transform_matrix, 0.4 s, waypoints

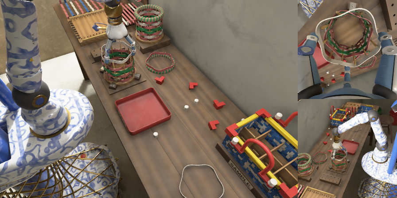R 440 155 160, -1 0 -100, 92 40 -1, 136, tips 0 -81 147, 73 43 145, -54 31 147. Base. Camera 195 -593 757, 29 56 -77, 88 -48 -1
matrix: -0.402 0.915 -0.011 0.440 0.916 0.402 0.003 0.155 0.007 -0.009 -1.000 0.160; gripper: 0.136; thumb: 0.000 -0.081 0.147; index: 0.073 0.043 0.145; middle: -0.054 0.031 0.147
base: 0.000 0.000 0.000

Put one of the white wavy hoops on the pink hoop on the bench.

matrix: -0.405 0.914 -0.001 0.440 0.914 0.405 0.001 0.155 0.001 -0.001 -1.000 0.186; gripper: 0.121; thumb: 0.000 -0.045 0.152; index: 0.023 0.013 0.150; middle: -0.008 0.010 0.137
